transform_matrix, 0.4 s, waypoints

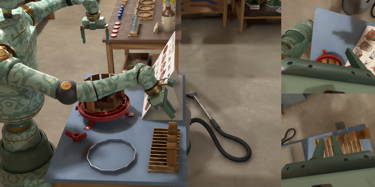R 736 -320 976, 52 -8 -85, -15 -99 0, 24. L 407 243 1056, 0 0 -100, 99 -11 0, 110. Base. Camera 602 -1648 1915, 1 85 -53, 100 -4 -4
right matrix: 0.839 -0.153 0.522 0.736 -0.132 -0.988 -0.078 -0.320 0.528 -0.004 -0.849 0.976; gripper: 0.024
left matrix: 0.112 0.994 0.000 0.407 0.994 -0.112 0.004 0.243 0.004 0.000 -1.000 1.056; gripper: 0.110
base: 0.000 0.000 0.000

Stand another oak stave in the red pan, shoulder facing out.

right matrix: 0.839 -0.154 0.522 0.738 -0.130 -0.988 -0.081 -0.323 0.529 0.000 -0.849 0.924
left matrix: 0.111 0.994 0.000 0.407 0.994 -0.111 0.002 0.243 0.002 0.000 -1.000 1.056
